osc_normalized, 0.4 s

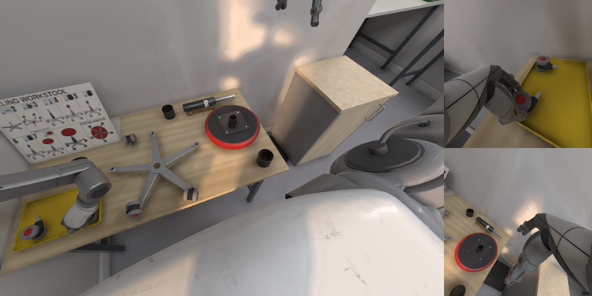R 507 -416 1249, 0 0 -100, 100 0 0, 104, tips 9 -10 133, 26 112 135, 7 113 135, -11 43 72. L 455 405 734, 31 27 -91, 65 -76 0, 41, tips 14 -22 134, 25 -80 135, 6 -79 135, -11 -44 68. Base. Head -25 57. Camera 118 -30 1412, 49 -23 -84, -42 -91 0

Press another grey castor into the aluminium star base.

[0.002, 0.003, 0.000, 0.000, 0.000, 0.000, -1.00, 0.000, 0.000, 0.000, 0.000, 0.000, 0.000, 0.000, 0.000, 0.000, 0.000, 0.000, 0.000, 0.029, -0.126, 0.287, -0.023, 0.003, 0.007, 0.51, 0.005, -0.021, -0.015, 0.000, 0.031, -0.016, -0.001, 0.031, -0.014, 0.000, -0.003, -0.027, 0.000, 0.000, 0.000, 0.000, 0.000]
